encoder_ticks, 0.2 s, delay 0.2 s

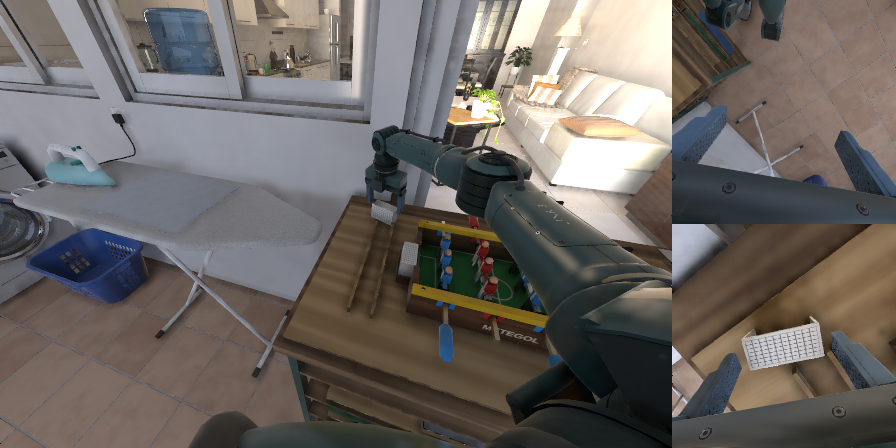R joints 87 31 -94 34 85 -81 -114, 639 -409 69, 7 -15 -99, -89 -46 1, 92. L joints 3 135 40 116 149 -97 46, 266 232 394, 0 0 -100, 0 100 0, 110. Torso joints 401. Base. Head -22 38. Camera 110 -32 482, 73 -30 -61, -37 -93 0
3039,2404,975,2436,3011,1125,756,92,2078,3587,2503,3365,3744,939,2575,110,401,0,0,2048,1798,2479

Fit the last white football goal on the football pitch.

3027,2397,945,2425,3036,1154,754,92,2078,3586,2502,3369,3743,942,2576,110,403,0,0,2048,1799,2479
